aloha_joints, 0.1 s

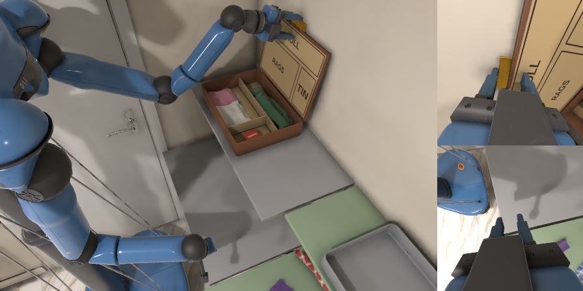R joints 19 -16 103 18 -83 -112, 355 -236 121, 17 27 -95, 98 0 18, 31. L joints -10 54 84 -10 -68 -83, 837 116 702, 95 -1 -33, -33 0 -95, 51. Torso joints 839. Base. Camera 303 -669 1196, 20 63 -75, 93 -36 -5
[-0.177, 0.951, 1.462, -0.175, -1.185, -1.447, 0.54, 0.329, -0.282, 1.806, 0.321, -1.454, -1.951, 0.33, 0.839, 0.000, 0.000, 0.000]

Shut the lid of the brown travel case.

[-0.177, 0.950, 1.461, -0.175, -1.183, -1.446, 0.54, 0.329, -0.281, 1.806, 0.321, -1.454, -1.951, 0.33, 0.839, 0.000, 0.000, 0.000]
